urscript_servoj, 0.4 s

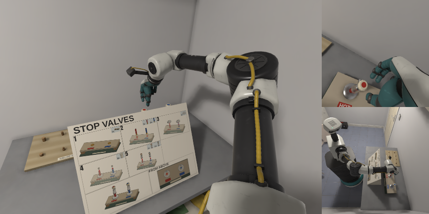R joints -12 118 70 -71 48 -158, 501 -586 1073, 0 0 -100, 83 -57 0, 32, tips 15 23 124, 25 70 126, 6 69 125, -10 40 62, -21 39 57. Torso joints 280. Base. Head -55 26. Camera 89 -81 1406, 48 -73 -48, -81 -58 7
servoj([-0.2166, 2.0589, 1.2133, -1.2444, 0.8309, -2.7561])
rq_move(171)
set_thumb([0.015, 0.023, 0.124])
set_index([0.025, 0.070, 0.126])
set_middle([0.006, 0.069, 0.125])
set_ring([-0.010, 0.040, 0.062])
set_little([-0.021, 0.039, 0.057])
set_torso([0.280])
set_base([0.000, 0.000, 0.0000])
set_head([-0.9567, 0.4521])

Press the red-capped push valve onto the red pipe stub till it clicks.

servoj([-0.0421, 2.0098, 1.2586, -1.3460, 0.9679, -2.7515])
rq_move(148)
set_thumb([0.015, 0.019, 0.124])
set_index([0.023, 0.075, 0.126])
set_middle([0.006, 0.075, 0.125])
set_ring([-0.010, 0.040, 0.066])
set_little([-0.021, 0.038, 0.059])
set_base([0.000, 0.000, -0.0003])
